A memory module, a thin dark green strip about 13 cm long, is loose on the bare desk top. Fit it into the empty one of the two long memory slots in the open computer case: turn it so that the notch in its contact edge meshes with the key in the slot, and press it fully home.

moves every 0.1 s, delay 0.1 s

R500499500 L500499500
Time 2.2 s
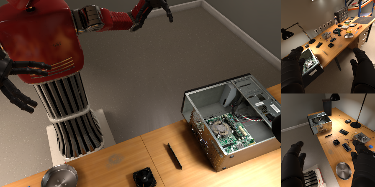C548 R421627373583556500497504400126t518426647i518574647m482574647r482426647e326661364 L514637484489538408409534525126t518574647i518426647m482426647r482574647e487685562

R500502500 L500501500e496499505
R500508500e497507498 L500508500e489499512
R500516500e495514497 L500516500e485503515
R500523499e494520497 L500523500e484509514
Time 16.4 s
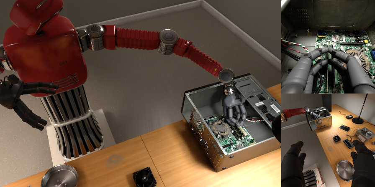C548 R421650373583556500497504400126t518426647i518574647m482574647r482426647e323680359 L614730408524570433406500467000t518505646i518494646m482494646r482506646e532672492

L499501506501499501500
L499501506502499501500
L500502504
L501502502502500501500
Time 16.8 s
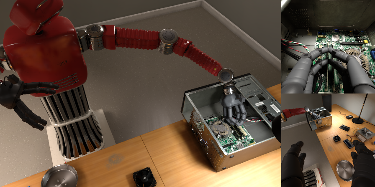C548 R421650373583556500497504400126t518426647i518574647m482574647r482426647e323680359 L614729408524570433406500466000t518505646i518494646m482494646r482506646e532672493

L501501500
L501501500
L501500500
hold
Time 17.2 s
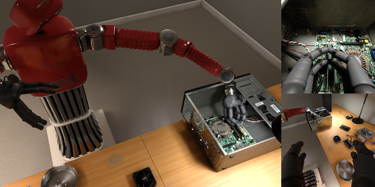C548 R421650373583556500497504400126t518426647i518574647m482574647r482426647e323680359 L614730408524572434406500466000t518505646i518494646m482494646r482506646e532672490

hold
L500499501
hold
hold
hold
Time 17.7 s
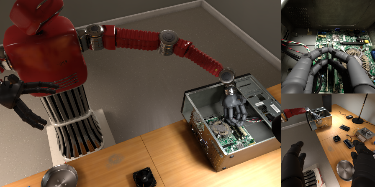C548 R421650373583556500497504400126t518426647i518574647m482574647r482426647e323680359 L614730408524572435406500466000t518505646i518494646m482494646r482506646e532672490

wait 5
Lt500492496i500513494m500513494r500487494
Lt500498498i500505497m500505497r500494497
Lt500504500i500498500m500498500r500502500
Lt500505501i500495501m500495501r500504501
Li500496501m500495501r500505501
Lm500495501
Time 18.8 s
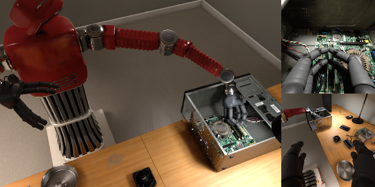C548 R421650373583556500497504400126t518426647i518574647m482574647r482426647e323680359 L614730408524572435406500466000t518508646i518492646m482493646r482507646e532672490

L500497500m500495501r500505501
L501495499m500495501r500506501
L502493497499500499500m500495501
L502493496498500499500r500501500
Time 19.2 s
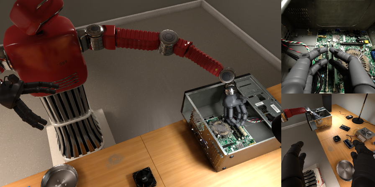C548 R421650373583556500497504400126t518426647i518574647m482574647r482426647e323680359 L614729408524572435406500466004t518510647i518490646m482491646r482511646e532672490

L501494496497500499500m500495501r500499500
Lm500496501r500498500
L500498500m500497501
Lm500497501
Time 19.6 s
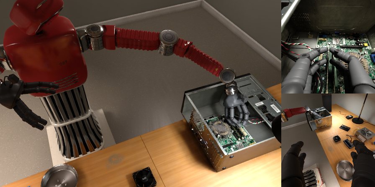C548 R421650373583556500497504400126t518426647i518574647m482574647r482426647e323680359 L615727406525570433406500465004t518510647i518490646m482488647r482512647e532672490

Lt500496500i500503500m500503500r500497500
Lt500495500i500504500m500505500r500495500
Lt500495500i500504500m500506500r500495500
Lt500495500i500505500m500505500r500495500
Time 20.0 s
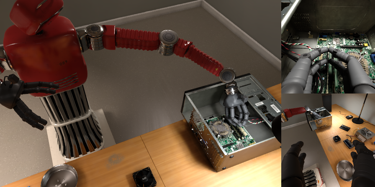C548 R421650373583556500497504400126t518426647i518574647m482574647r482426647e323680359 L615727406525570433406500465000t518507647i518492646m482491647r482508647e532672490

L499500500t500494500i500505500m500505500r500495500
L500502500i500506500m500506500r500494500
L500503500t500495499i500508499m500507499r500493499
L499503500t500493497i500510496m500507497r500492497
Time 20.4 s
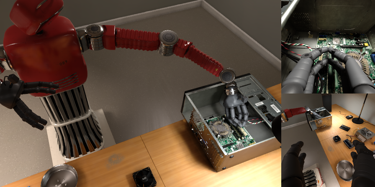C548 R421650373583556500497504400126t518426647i518574647m482574647r482426647e323680359 L615728406525570433406500465000t518505648i518492649m482495648r482505648e532672489

L499504499t500489495i500514493m500511494r500488494
L501504497i500514493m500511494
L501504497
Lm500510496
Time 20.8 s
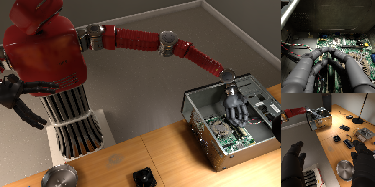C548 R421650373583556500497504400126t518426647i518574647m482574647r482426647e323680359 L616728406525570433406500465000t518504648i518493648m482497646r482504647e532672488

L499504498
hold
hold
hold
hold
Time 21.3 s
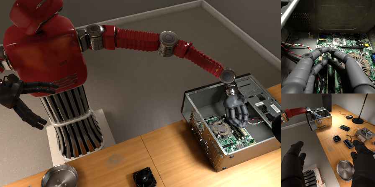C548 R421650373583556500497504400126t518426647i518574647m482574647r482426647e323680359 L616728406525570433406500465000t518504648i518493648m482496647r482504647e532672488

hold
hold
hold
hold
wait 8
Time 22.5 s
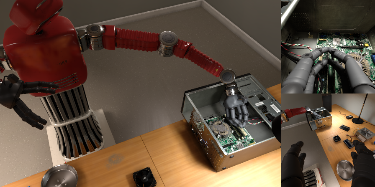C548 R421650373583556500497504400126t518426647i518574647m482574647r482426647e323680359 L616728406525570433406500465000t518504648i518493648m482496647r482504647e532672488

hold
hold
hold
hold
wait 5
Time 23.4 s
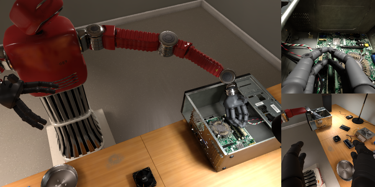C548 R421649373583556500497504400126t518426647i518574647m482574647r482426647e323680359 L616728406525570433406500465000t518504648i518493648m482496647r482504647e532672488

hold
L500504497
L500504496
L500504495
L500504495
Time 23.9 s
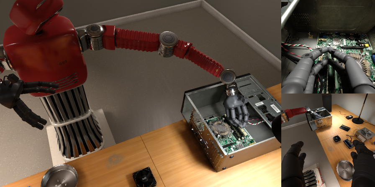C548 R421649373583556500497504400126t518426647i518574647m482574647r482426647e323680359 L616728405525570433406500465000t518504648i518493648m482496647r482504647e532673487

L500504495
L500502497
hold
L500501498
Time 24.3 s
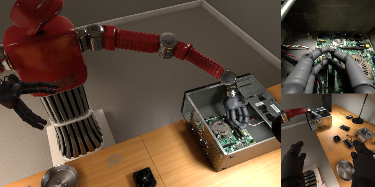C548 R421650373583556500497504400126t518426647i518574647m482574647r482426647e323680359 L616729404525570433406500465000t518504648i518493648m482496647r482504647e532673485

L500502499
hold
L499503501
L499504501
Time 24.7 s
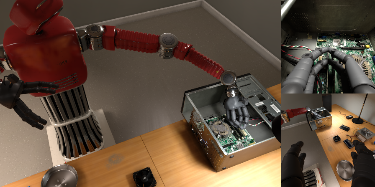C548 R421649373583556500497504400126t518426647i518574647m482574647r482426647e323680359 L616729404525570433406500465000t518504648i518493648m482496647r482504647e532673485

hold
hold
hold
hold
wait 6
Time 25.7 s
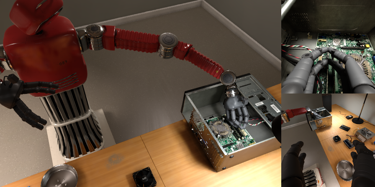C548 R421650373583556500497504400126t518426647i518574647m482574647r482426647e323680359 L616729404525569433406500465000t518504648i518493648m482496647r482503647e532673486

hold
hold
hold
hold
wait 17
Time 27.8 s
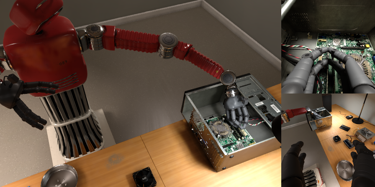C548 R421650373583556500497504400126t518426647i518574647m482574647r482426647e323680359 L616729404525569433406500465000t518504648i518493648m482496647r482503647e532673486

L491490506506498503500
L482478513512496505500t500495497i500509496m500506497r500494497
L480478519514494506500t500506498i500498497m500496498r500506499
L483489521513492506500t500515498i500488498m500487498r500515499
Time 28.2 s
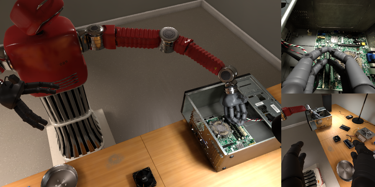C548 R421650373583556500497504400126t518426647i518574647m482574647r482426647e323680359 L611724408524577441408500462000t518505648i518493648m482494648r482504647e532668491

L487499521513492507500t500515499i500486499m500486499r500515500
L488503520513492507500
L488504521513492508500
L488506521513491508500i500498500
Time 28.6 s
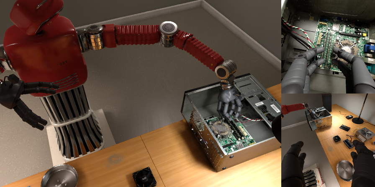C548 R421650373583556500497504400126t518426647i518574647m482574647r482426647e323680359 L606724417522589460413500451023t518520647i518480647m482481646r482519647e532663496

L490508521512492508500
L490508520512492509500
L490509521513492509500
L490510519512492508500
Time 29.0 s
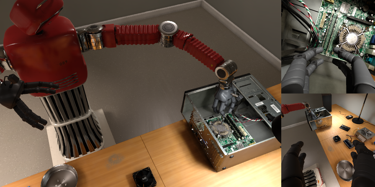C548 R421650373583556500497504400126t518426647i518574647m482574647r482426647e323680359 L601728426514597479420499441025t518521647i518480647m482480647r482520647e532662494

L494515513507495505500
L499518506503498502500
L501517501
L500512499
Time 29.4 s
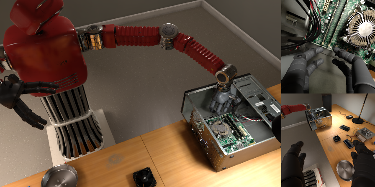C548 R421650373583556500497504400126t518426647i518574647m482574647r482426647e323680359 L599735431509599489423500436025t518521647i518480647m482480647r482520647e532664491

L501506498
L501502497
L501500495
L501499495e500498491
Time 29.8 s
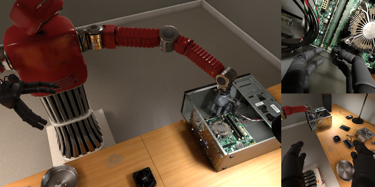C548 R421650373583556500497504400126t518426647i518574647m482574647r482426647e323680359 L600738430509599489423500436025t518521647i518479647m482480647r482520647e532665489

L502498495
L502498496
L501499496i500502500
L500498496499501500500
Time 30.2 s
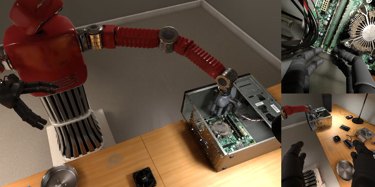C548 R421649373583556500497504400126t518426647i518574647m482574647r482426647e323680359 L600738429509599490424500435026t518521647i518478647m482480647r482520647e532665486

L500498496i500503500
hold
hold
hold
L495482499t500503500i500500499m500496500r500504500
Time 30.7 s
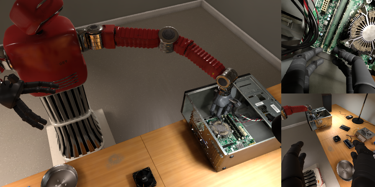C548 R421650373583556500497504400126t518426647i518574647m482574647r482426647e323680359 L600738429509599490424500435026t518521647i518478647m482480647r482520647e532665486

L489465501t500507500i500496499m500493500r500507500
L485454500t500509500i500492499m500490500r500510500
L484454499t500507500
L483456496
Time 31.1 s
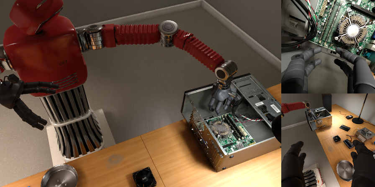C548 R421650373583556500497504400126t518426647i518574647m482574647r482426647e323680359 L596725429510599489423500436039t518528647i518473646m482473647r482527647e532661493

L481458496
L478459498
L476460500
L474461502
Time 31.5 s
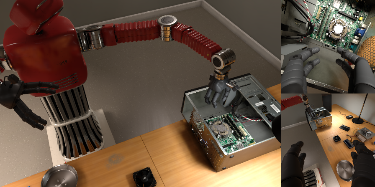C548 R421650373583556500497504400126t518426647i518574647m482574647r482426647e323680359 L588707427510599489423500436044t518530647i518470646m482469647r482530647e532656498

L475464503e498491511
L484477503
L494491501
hold
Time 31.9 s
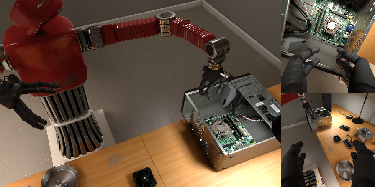C548 R421650373583556500497504400126t518426647i518574647m482574647r482426647e323680359 L579696428510599489423500436044t518530647i518470646m482469647r482530647e531653503

L500499500
L499498501
hold
hold
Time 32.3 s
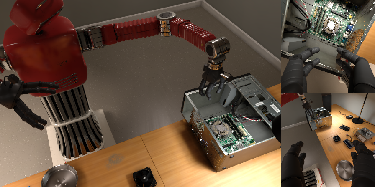C548 R421650373583556500497504400126t518426647i518574647m482574647r482426647e323680359 L579696428509599489423500436044t518530647i518470646m482469647r482530647e531653503

hold
hold
hold
hold
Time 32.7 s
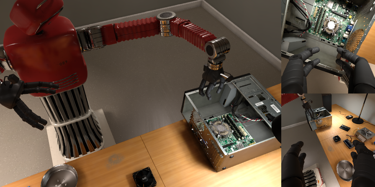C548 R421650373583556500497504400126t518426647i518574647m482574647r482426647e323680359 L579696428509599489423500436044t518530647i518470646m482469647r482530647e531653503

hold
hold
hold
hold
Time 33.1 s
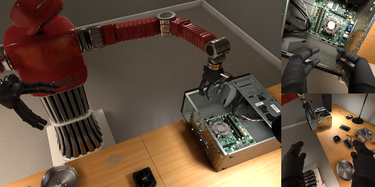C548 R421650373583556500497504400126t518426647i518574647m482574647r482426647e323680359 L579696428509599489423500436044t518530647i518470646m482469647r482530647e531653503

done
